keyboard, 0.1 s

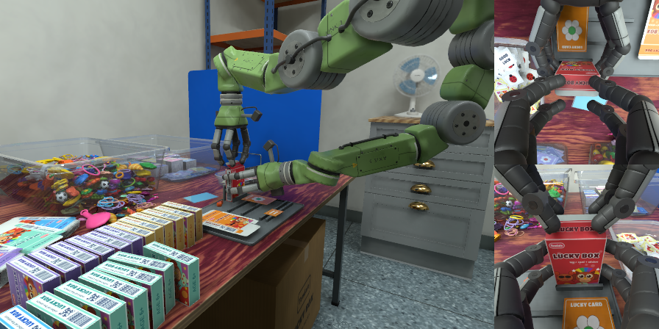R -26 211 805, -82 26 52, 53 0 85, 59, tips 18 -38 147, 18 37 147, -18 37 147, -18 -38 147. L -40 154 815, 1 100 -1, -53 0 -85, 28, tips 18 22 146, 18 -22 146, -18 -22 146, -18 22 146. Base. Camera 269, 0 20 98, 100 -1 0

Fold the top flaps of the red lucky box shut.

R> x15 L> x10 thumb 0 -4 -1 index 0 5 -2 middle 0 5 -2 ring 0 -5 -2
